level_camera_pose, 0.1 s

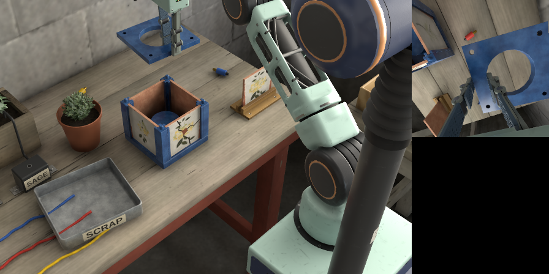R -86 880 1254, 2 100 -1, -59 2 80, 30. Base. Camera 1025, 0 70 72, 100 0 0
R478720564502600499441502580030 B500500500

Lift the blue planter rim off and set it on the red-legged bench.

R477731569501600501441500581000
